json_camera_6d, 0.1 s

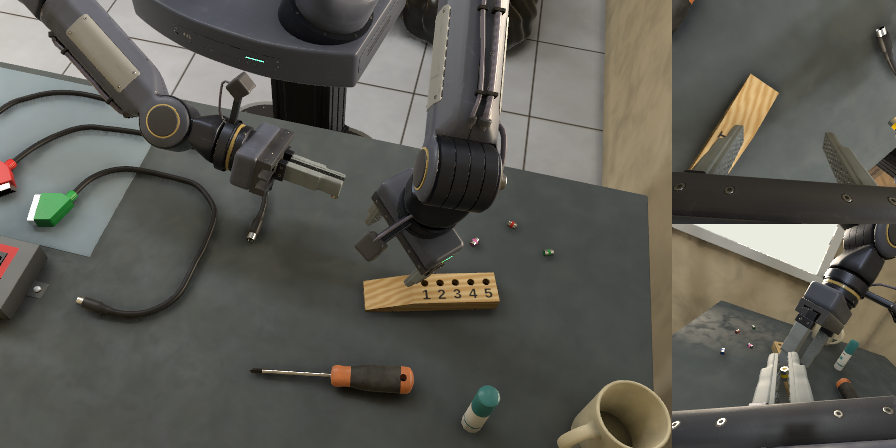R -3 -53 827, 94 34 -3, -20 48 -85, 8. L 75 30 834, -20 35 91, -52 -83 21, 84. Camera 779, 3 -56 -83
{"right": {"position": [-0.003, -0.053, 0.827], "rotation": [0.278, -0.808, -0.519, -0.202, 0.479, -0.854], "gripper": 0.008}, "left": {"position": [0.075, 0.030, 0.834], "rotation": [-0.830, 0.437, -0.347, -0.522, -0.827, 0.207], "gripper": 0.084}}

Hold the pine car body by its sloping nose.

{"right": {"position": [-0.006, -0.049, 0.821], "rotation": [0.276, -0.716, -0.641, -0.278, 0.579, -0.766], "gripper": 0.000}, "left": {"position": [0.075, 0.042, 0.835], "rotation": [-0.907, 0.317, -0.278, -0.399, -0.858, 0.324], "gripper": 0.084}}
